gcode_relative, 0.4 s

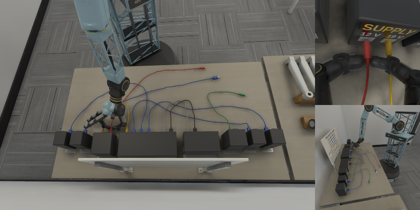R 606 -527 32, 38 -59 -71, -59 -75 30, 7, tips 0 -17 158, 30 125 157, 0 14 160, -30 124 157. Base. Camera 992 -383 976, -36 14 -92, 53 85 -7

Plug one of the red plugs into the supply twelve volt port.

G91 G1 X0.0 Y0.0 Z0.0 A0.0 B0.0 C0.0 S0.0
M100 (thumb) 0.0 4.8 -4.5
M100 (index) 0.0 -2.1 2.1
M100 (middle) 0.0 -10.8 -6.3
M100 (ring) 0.0 -4.4 3.6
